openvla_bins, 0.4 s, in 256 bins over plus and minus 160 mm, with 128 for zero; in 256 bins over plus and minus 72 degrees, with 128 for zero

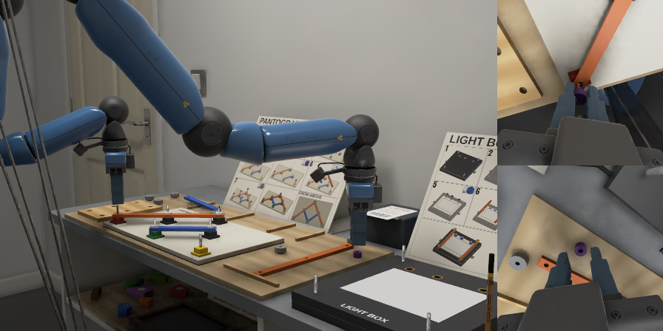R 232 152 1293, 1 99 17, -9 17 -98, 28. L -333 84 1554, 1 99 16, 18 16 -97, 17. Base. Camera 1248, -1 -99 -16

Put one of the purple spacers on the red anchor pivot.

128 128 128 128 128 128 77 128 132 129 128 127 128 1 128 128 128
